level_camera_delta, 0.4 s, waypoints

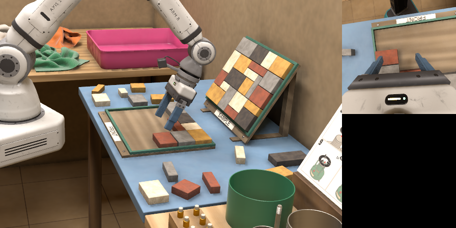R 10 594 1454, -43 89 -13, -27 0 96, 91. Camera 661, 2 37 93, 100 -5 0

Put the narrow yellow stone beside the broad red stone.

R419497631504518482500
